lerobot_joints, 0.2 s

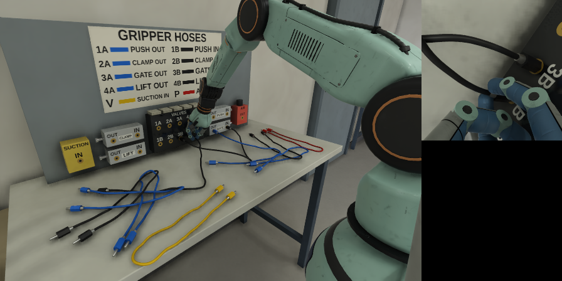R joints 12 52 72 18 24 -27, 699 -127 60, 44 1 -90, 90 0 44, 16, tips 0 28 100, 10 -2 146, -9 -3 146. Torso joints 281. Base. Camera -57 398 413, 72 -59 -37, -63 -77 -1
{"j1.pos": 11.9, "j2.pos": 52.1, "j3.pos": 72.0, "j4.pos": 18.1, "j5.pos": 23.9, "j6.pos": -26.7, "grip.pos": 11, "thumb_x.pos": 0.0, "thumb_y.pos": 27.6, "thumb_z.pos": 100.4, "index_x.pos": 10.4, "index_y.pos": -2.4, "index_z.pos": 146.4, "middle_x.pos": -9.1, "middle_y.pos": -2.8, "middle_z.pos": 145.8, "t1.pos": 281.4, "forward.pos": 0.0, "left.pos": 0.0, "turn_left.pos": 0.0}

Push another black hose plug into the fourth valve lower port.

{"j1.pos": 11.8, "j2.pos": 53.3, "j3.pos": 68.8, "j4.pos": 17.0, "j5.pos": 25.2, "j6.pos": -25.4, "grip.pos": 1, "thumb_x.pos": 0.0, "thumb_y.pos": 27.4, "thumb_z.pos": 99.2, "index_x.pos": 4.4, "index_y.pos": 5.6, "index_z.pos": 145.4, "middle_x.pos": -4.1, "middle_y.pos": 6.2, "middle_z.pos": 144.8, "t1.pos": 281.5, "forward.pos": 0.2, "left.pos": 0.1, "turn_left.pos": 0.0}
